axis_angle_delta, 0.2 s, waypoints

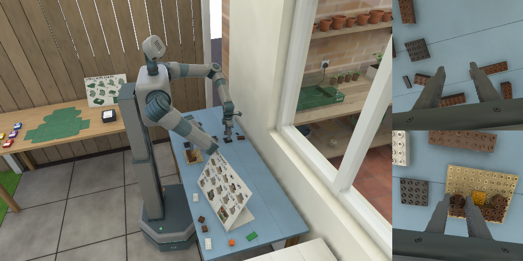R 229 140 57, 0 0 -100, 16 -99 0, 30. L 513 120 148, 0 0 -100, 8 -100 0, 50. Base. Camera 238 -1368 1358, 2 80 -60, 99 -7 -7

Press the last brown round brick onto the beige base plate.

right position: 0.0 -0.2 0.0; gripper: 2.0
left position: 0.0 -0.1 0.0; gripper: 5.1
base: 0.0 0.0 0.0
